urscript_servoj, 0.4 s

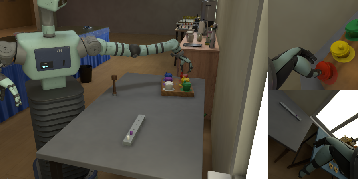R joints 56 72 -22 115 107 -92 43, 510 -240 213, 0 0 -100, 82 57 0, 81, tips 13 -10 103, 18 89 104, 3 90 105. L joints -6 74 60 35 83 -78 -2, 200 871 107, -2 -1 -100, -67 -75 2, 29, tips 12 -19 105, 21 -60 105, 5 -60 105. Torso joints 187. Base. Camera 1475 -204 575, -83 43 -35, 46 89 0
servoj([0.9791, 1.2518, -0.3862, 2.0142, 1.8654, -1.5999, 0.7568]) # right
rq_move(0) # right
set_thumb([0.013, -0.010, 0.103]) # right
set_index([0.018, 0.089, 0.104]) # right
set_middle([0.003, 0.090, 0.105]) # right
servoj([-0.1085, 1.2856, 1.0388, 0.6187, 1.4499, -1.3617, -0.0407]) # left
rq_move(164) # left
set_thumb([0.012, -0.019, 0.105]) # left
set_index([0.021, -0.060, 0.105]) # left
set_middle([0.005, -0.060, 0.105]) # left
set_torso([0.187])
set_base([0.000, 0.000, 0.0000])

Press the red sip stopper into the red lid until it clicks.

servoj([0.9721, 1.2588, -0.3784, 2.0170, 1.8695, -1.5961, 0.7517]) # right
servoj([-0.1897, 1.2782, 1.0983, 0.7502, 1.4779, -1.4266, 0.0676]) # left
rq_move(165) # left
set_thumb([0.013, -0.019, 0.104]) # left
set_index([0.020, -0.061, 0.105]) # left
set_middle([0.005, -0.061, 0.105]) # left
set_base([0.000, 0.000, -0.0001])
